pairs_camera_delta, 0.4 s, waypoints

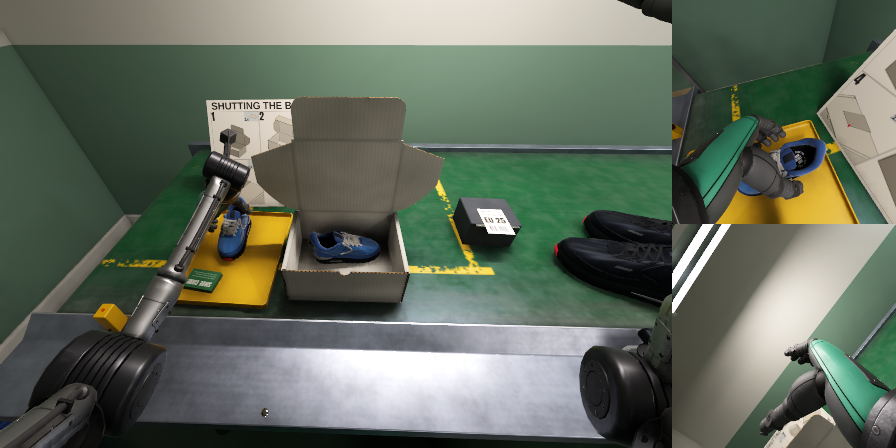R 209 -257 227, -74 -53 41, 67 -57 48, 96, tips 15 -12 123, 21 106 124, 4 106 125, -13 107 122, -28 104 102. L -262 -26 687, 18 33 92, 98 -14 -14, 74, tips 15 -5 125, 21 -94 126, 4 -95 126, -13 -93 122, -27 -90 109. Base. Head 2 35. Camera 514, 0 -75 -66

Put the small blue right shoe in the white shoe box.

R: position x=+0 y=+0 z=+0 | L: position x=+2 y=+19 z=+25 rotation rx=+0.2 ry=+0.0 rz=+0.0 grip=-9 thumb thumb_x=+0 thumb_y=-3 thumb_z=-1 index index_x=+0 index_y=+5 index_z=+0 middle middle_x=+0 middle_y=+7 middle_z=+0 ring ring_x=+0 ring_y=+5 ring_z=+0 little little_x=-1 little_y=+1 little_z=+1 | base forward=+0 left=+0 turn_left=+0.0
